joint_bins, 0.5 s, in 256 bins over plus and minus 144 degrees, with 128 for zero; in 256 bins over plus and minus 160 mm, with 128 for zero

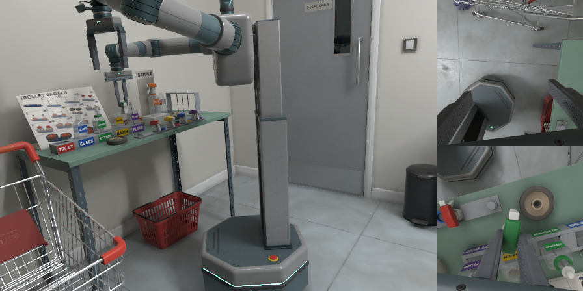R joints 91 25 -92 97 -89 88 -48, 611 -83 1024, -1 0 -100, 87 49 -1, 23. L joints 111 58 -86 113 -71 105 -57, 510 329 1217, 0 0 -100, 90 -43 0, 128. Torso joints 775. Base. Camera 105 1580 1222, 2 -96 -26, -100 0 -8

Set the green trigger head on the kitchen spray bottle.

130 120 129 105 130 131 145 0 128 128 128 128 128 128 128 255 128 128 128 128
